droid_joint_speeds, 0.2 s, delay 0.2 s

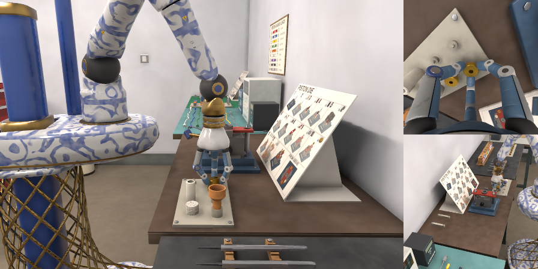R joints 63 43 29 122 -47 27 -7, 356 -239 26, 0 0 -100, 99 17 0, 25, tips 0 -20 147, 18 10 146, -18 10 147. Torso joints 570. Base. Camera 156 -967 337, 22 95 -24, 97 -23 -1

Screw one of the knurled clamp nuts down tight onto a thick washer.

[0.20, -0.25, 0.32, 0.08, 0.20, 0.24, -0.33, 0.93, 0.000, 0.000, 0.000, 0.000, 0.000, 0.000, 0.000, 0.000, 0.000, 0.000, 0.000, 0.000, 0.00]
